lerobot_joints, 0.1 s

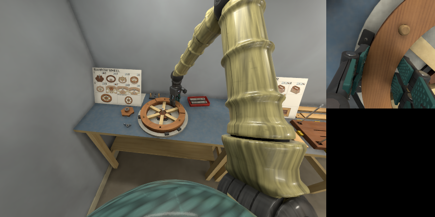R joints 134 20 -4 98 -20 -35 -23, 749 -421 47, 0 0 -100, -38 92 0, 46. Torso joints 649. Base. Head -24 43. Camera 126 -35 645, 67 -30 -68, -41 -91 0
{"j1.pos": 134.2, "j2.pos": 20.3, "j3.pos": -3.6, "j4.pos": 98.5, "j5.pos": -20.4, "j6.pos": -34.8, "j7.pos": -22.8, "grip.pos": 41, "t1.pos": 649.3, "forward.pos": 0.0, "left.pos": 0.0, "turn_left.pos": 0.0, "pan.pos": -24.3, "tilt.pos": 42.9}

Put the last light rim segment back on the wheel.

{"j1.pos": 133.8, "j2.pos": 20.4, "j3.pos": -3.5, "j4.pos": 98.4, "j5.pos": -20.4, "j6.pos": -34.5, "j7.pos": -22.9, "grip.pos": 33, "t1.pos": 649.3, "forward.pos": 0.0, "left.pos": 0.0, "turn_left.pos": 0.0, "pan.pos": -24.3, "tilt.pos": 42.9}
